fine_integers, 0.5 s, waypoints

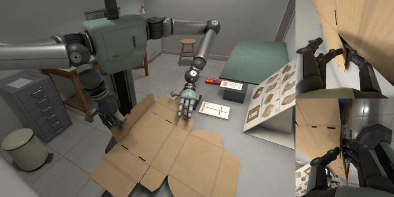R 446 -206 921, 16 18 -97, -87 -44 -22, 4, tips 0 -20 143, 23 2 145, 0 2 146, -23 2 146. L 507 110 838, 53 -64 -56, -36 43 -83, 0, tips 0 5 143, 23 -64 148, 0 -11 142, -23 -67 147. Base. Camera 938 -312 1388, -72 38 -58, 51 85 -9
44634,-20567,92146,-24838,15058,-586,362,0,-1955,14270,2303,172,14533,0,177,14568,-2303,172,14559,50740,10966,83816,-8642,23724,-12640,0,0,539,14332,2303,-6354,14804,0,-1085,14204,-2303,-6684,14691,0,0,0

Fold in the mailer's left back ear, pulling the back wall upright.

44563,-20642,91117,-24631,14913,-758,29,0,-179,13513,2303,-937,13961,0,-911,13998,-2303,-1128,13759,51436,10550,85429,-8568,25576,-8229,0,0,-483,13704,2303,-6416,14805,0,417,13508,-2303,-6715,14691,36,-32,-3
